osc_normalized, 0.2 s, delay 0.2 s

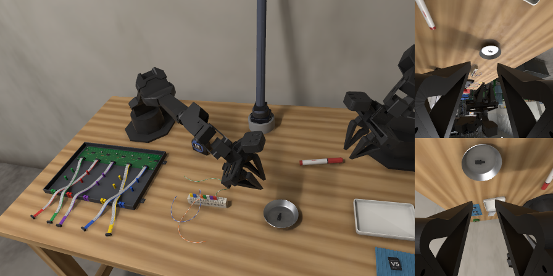R 411 87 152, -3 64 -77, -100 4 7, 30. L 302 296 193, 25 -54 -80, 93 36 4, 35. Camera 956 229 795, -69 -34 -64, -31 94 -16

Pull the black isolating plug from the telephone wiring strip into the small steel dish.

done
